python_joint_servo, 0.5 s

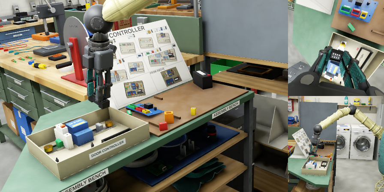R joints 130 9 42 83 -48 -56 -43, 865 32 137, 19 4 -98, -98 -3 -19, 34. Torso joints 542. Camera -14 570 487, 72 -59 -35, -66 -75 -10
arm.servo_j([2.264, 0.151, 0.737, 1.440, -0.833, -0.975, -0.756])
arm.gripper.move(0.034)
torso.move(0.542)

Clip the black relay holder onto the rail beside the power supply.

arm.servo_j([2.134, 0.052, 0.756, 1.264, -0.718, -1.150, -0.754])
arm.gripper.move(0.000)
